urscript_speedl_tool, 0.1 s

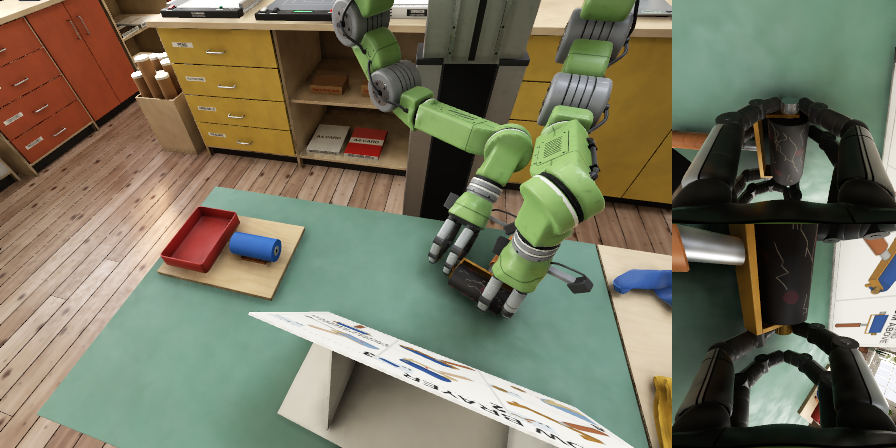R 171 572 406, -49 70 -52, -44 -72 -54, 15, tips 19 -15 146, 18 16 147, -18 5 143, -18 -7 142. L 265 571 321, 0 100 0, -69 0 -72, 16, tips 19 22 146, 18 -10 147, -18 -40 146, -18 36 146. Base. Camera 603, -6 73 68, 100 8 0

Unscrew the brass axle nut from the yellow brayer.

speedl(in_tool([0.000, 0.000, 0.000, 0.00, 0.00, 0.00]), a=5) # right
rq_move(253) # right
set_thumb([0.001, -0.063, 0.030]) # right
set_index([0.000, 0.098, 0.040]) # right
set_middle([0.000, 0.030, 0.020]) # right
set_ring([0.000, -0.040, 0.020]) # right
speedl(in_tool([0.000, 0.000, 0.000, 0.00, 0.00, 0.00]), a=5) # left
rq_move(253) # left
set_thumb([0.000, 0.000, 0.000]) # left
set_index([0.000, 0.000, 0.000]) # left
set_middle([0.000, 0.000, 0.000]) # left
set_ring([0.000, 0.000, 0.000]) # left
set_base([0.000, 0.000, 0.00])
